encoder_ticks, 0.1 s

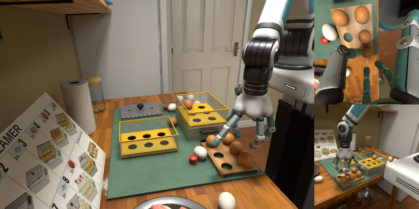R joints -38 23 121 -1 37 -81, 407 274 116, 0 -2 -100, -50 87 -1, 47, tips 0 -31 146, 111 -37 131, 18 25 147, -18 25 147, -113 -36 129. Torso joints 773. Base. Camera 751 756 459, -14 -91 -38, -99 16 -4
1610,2305,3424,2039,2470,1131,47,0,-31,146,111,-37,131,18,25,147,-18,25,147,-113,-36,129,773,0,0,2048

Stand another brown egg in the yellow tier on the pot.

1608,2323,3426,2053,2441,1120,46,0,-31,147,113,-37,128,18,25,147,-19,25,147,-113,-37,129,773,0,0,2048
